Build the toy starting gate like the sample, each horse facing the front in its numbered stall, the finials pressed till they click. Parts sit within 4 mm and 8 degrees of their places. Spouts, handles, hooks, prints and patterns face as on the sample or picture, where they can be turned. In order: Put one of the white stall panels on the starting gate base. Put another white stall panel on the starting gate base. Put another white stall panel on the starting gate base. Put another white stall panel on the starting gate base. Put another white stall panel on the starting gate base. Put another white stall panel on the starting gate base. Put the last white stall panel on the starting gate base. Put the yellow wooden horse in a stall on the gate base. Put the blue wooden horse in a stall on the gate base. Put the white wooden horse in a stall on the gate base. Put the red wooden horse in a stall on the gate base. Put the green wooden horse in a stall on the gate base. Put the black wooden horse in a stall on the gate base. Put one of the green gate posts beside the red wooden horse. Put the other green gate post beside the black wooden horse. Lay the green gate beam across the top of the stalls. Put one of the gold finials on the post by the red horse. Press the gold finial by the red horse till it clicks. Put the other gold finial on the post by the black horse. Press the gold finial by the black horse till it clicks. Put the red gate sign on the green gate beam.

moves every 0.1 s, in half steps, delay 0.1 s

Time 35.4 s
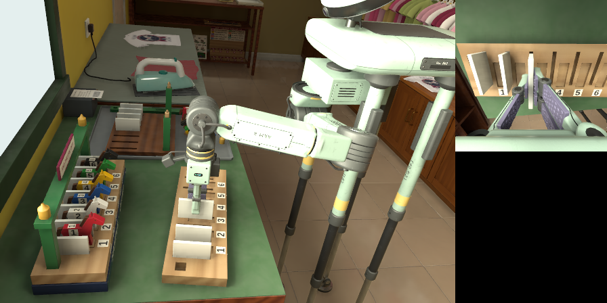C531 R495650430500600500500500600006e584604438

R498526501
R500520500
R500518500
R500520500
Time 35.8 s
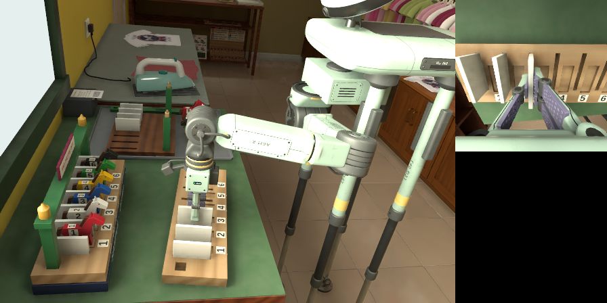C531 R495655430500600500499500600006e584607437

R500522500
R500526500
R497526499
R497522499
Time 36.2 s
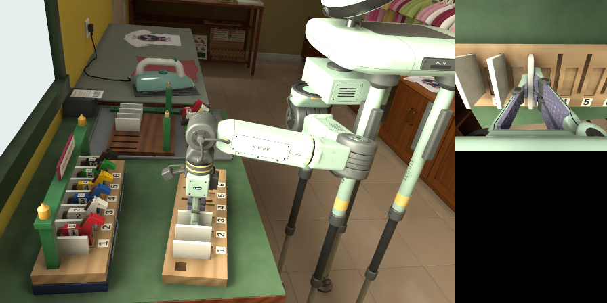C531 R495658430500600499500501600006e585608437

hold
hold
R500512500e501514497
R500504500500500500513e499508498
R500502500
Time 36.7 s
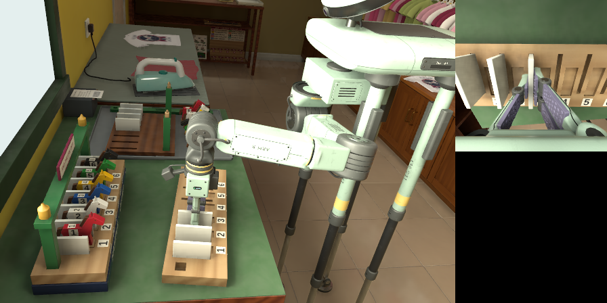C531 R495658430500600499500501600006e585609437

hold
hold
hold
hold
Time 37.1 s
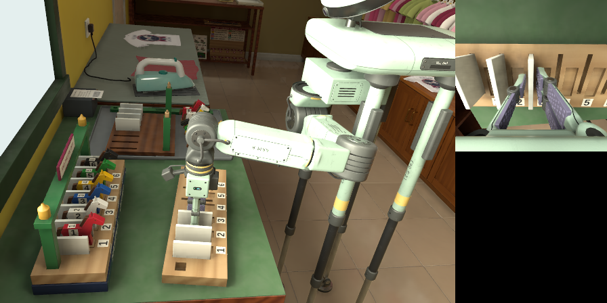C531 R495658430500600499500501600020e585609437

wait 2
R500482500
R499462503
R494434511
R485418525500498500500
R471424551
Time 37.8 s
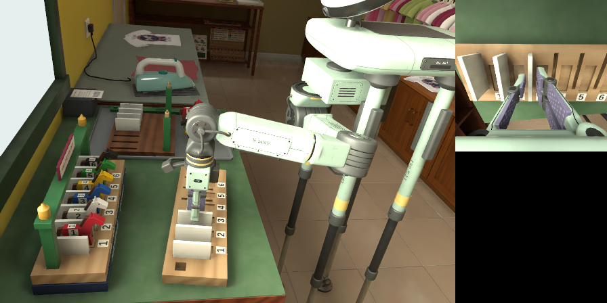C531 R495651431500600499499501600020e584606437

R459442577500498500503
R450468592501498497503
R446482598
R446494598500498500500
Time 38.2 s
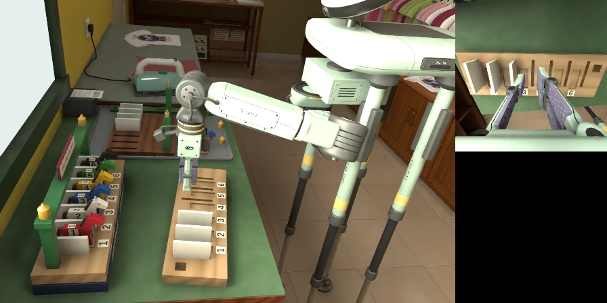C531 R487639445500600499498501600023e575598440

R447500600
R445504601501498502500
R444504601
R445504601502498499500
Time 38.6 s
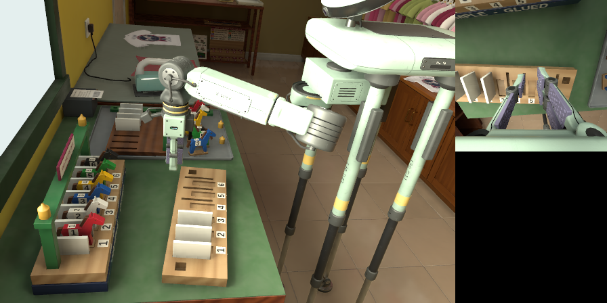C531 R476638465500600499497501600023e562594442

R447502600502498499500
R445504601501496502500
R445504599
R446504598
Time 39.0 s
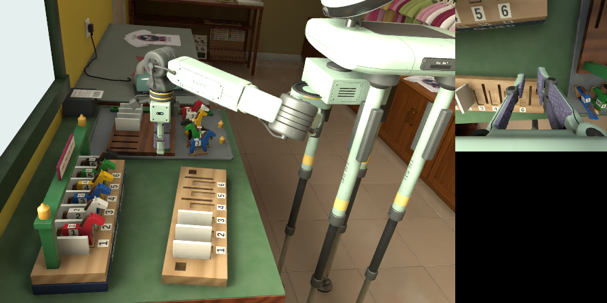C531 R464639485500600500495500600023e545591448

R446504598500498500500
R445504601
R445504601501498502500
R445504601501498502500
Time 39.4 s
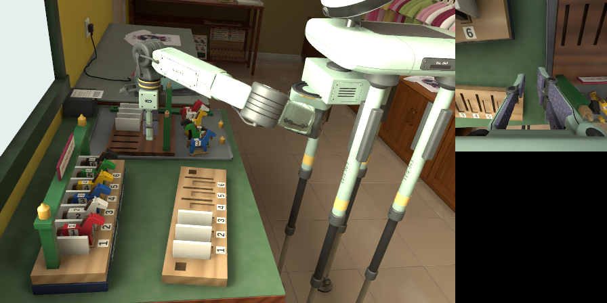C531 R453640505501600499493501600023e529590458

R446506598
R445508601501498502500
R445510599501498502500
R447512595501498502500
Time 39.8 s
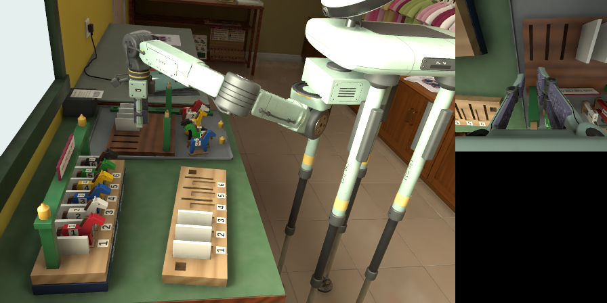C531 R442641526501600500492500600023e513590473

R448514597501498502500
R447520595
R452524586501498502500
R465528563
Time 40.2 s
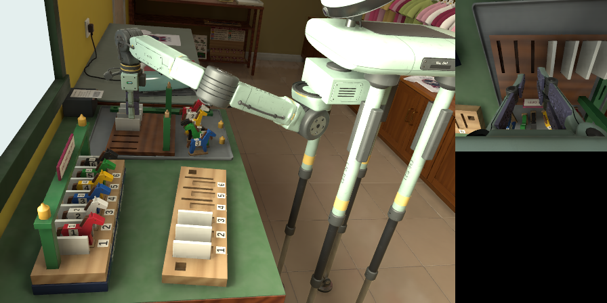C531 R431644546501600500490500600023e501593490

R479528536
R491518513
hold
hold
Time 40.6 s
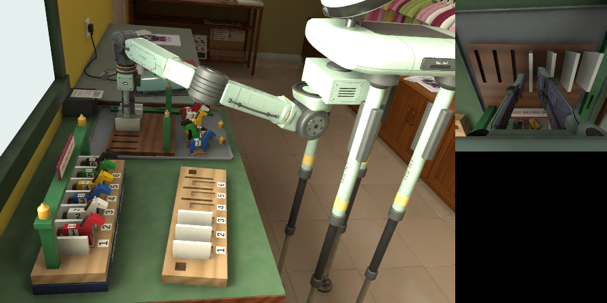C531 R426649555500600500490500599023e496597499

hold
hold
R499514498
R496528497
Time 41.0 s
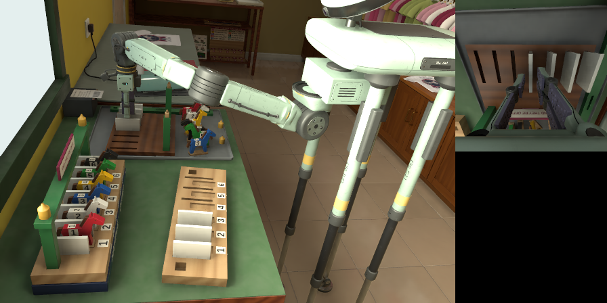C531 R426649555500600500490500599023e496597499

R496544497
R500548500
R501540502
R500528500
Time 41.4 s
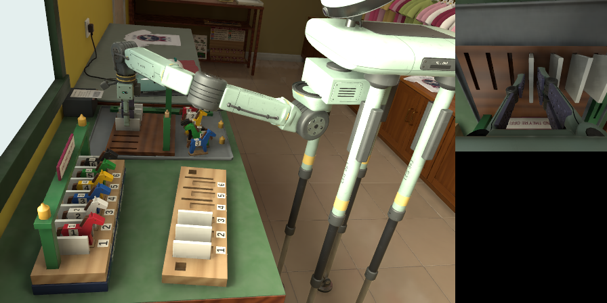C531 R425658555500600500490500599023e495600498

R499514498
hold
hold
R501500502500500500477
hold
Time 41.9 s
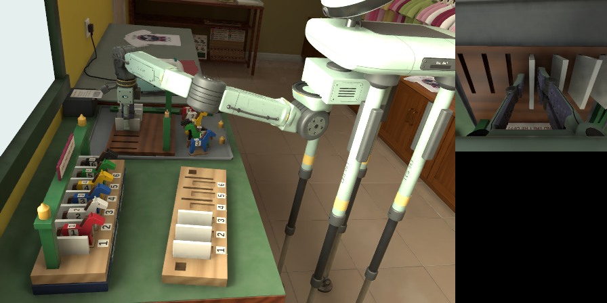C531 R425660555500600500490500599023e495602497

hold
hold
hold
hold
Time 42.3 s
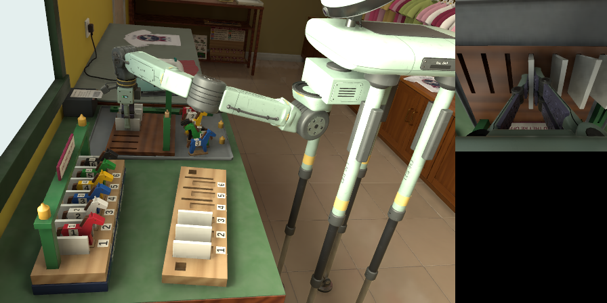C531 R425660555500600500490500599007e495602497

hold
hold
hold
hold
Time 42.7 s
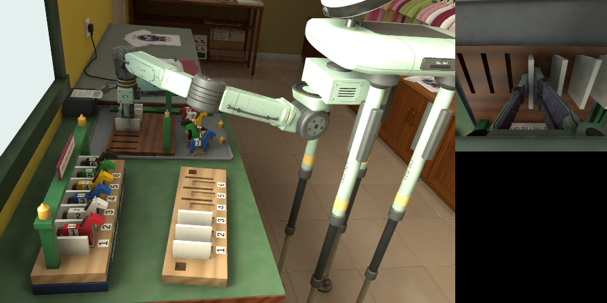C531 R425660555500600500490500599007e495602497

R500482500
R502462495
R511440471
R522434443
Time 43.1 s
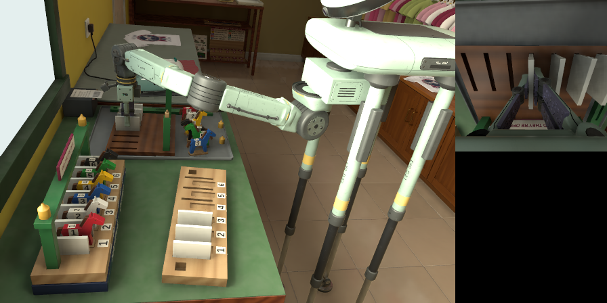C531 R425657555500600500490500599006e496600497

R532442417499502498500
R539458400
R544472391499502498500
R546480390502502499500
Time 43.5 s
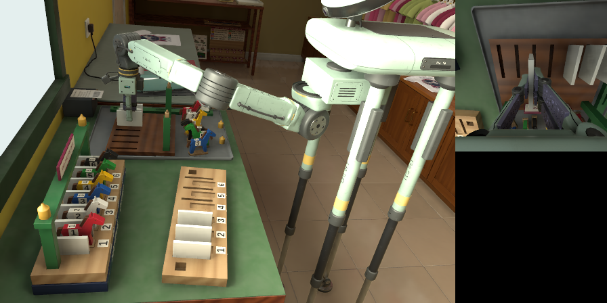C531 R431646540500600500491500600006e503594485

R550484389501504497500
R552488390
R553492391499502498500
R555494391500502500500
